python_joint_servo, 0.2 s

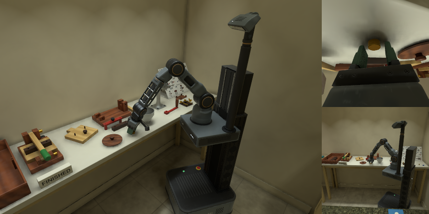R joints 1 37 108 -37 21 -112, 554 -50 23, 29 -22 -93, 59 81 0, 46. Torso joints 512. Base. Camera 674 1051 745, -25 -86 -44, -96 28 2
arm.servo_j([0.021, 0.647, 1.889, -0.641, 0.362, -1.960])
arm.gripper.move(0.046)
torso.move(0.512)
base.move(0.000, 0.000, 0.000)

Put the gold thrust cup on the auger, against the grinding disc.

arm.servo_j([0.021, 0.656, 1.889, -0.656, 0.355, -1.944])
